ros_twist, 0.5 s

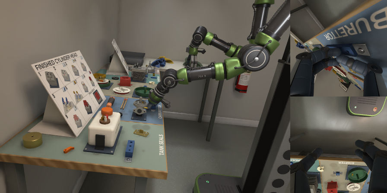R 376 -338 176, 0 0 -100, -18 98 0, 73, tips 0 -46 146, 12 45 147, -12 45 147. L 602 14 18, 9 -75 -66, 62 56 -55, 0, tips 0 4 128, 12 -4 130, -12 -4 131. Base. Camera 607 1033 426, 4 -94 -34, -99 -7 9

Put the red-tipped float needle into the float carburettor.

right_twist: {linear: {x: 0.000, y: 0.000, z: 0.000}, angular: {x: 0.00, y: 0.00, z: 0.00}}
right_gripper: {position: 0.074}
right_thumb: {thumb_x: 0.000, thumb_y: 0.000, thumb_z: 0.000}
right_index: {index_x: 0.000, index_y: 0.000, index_z: 0.000}
right_middle: {middle_x: 0.000, middle_y: 0.000, middle_z: 0.000}
left_twist: {linear: {x: 0.001, y: -0.010, z: -0.001}, angular: {x: 0.00, y: 0.00, z: 0.00}}
left_gripper: {position: 0.000}
left_thumb: {thumb_x: 0.000, thumb_y: 0.000, thumb_z: 0.000}
left_index: {index_x: 0.000, index_y: 0.000, index_z: 0.000}
left_middle: {middle_x: 0.000, middle_y: 0.000, middle_z: 0.000}
cmd_vel: {linear: {x: 0.000, y: 0.000}, angular: {z: 0.000}}
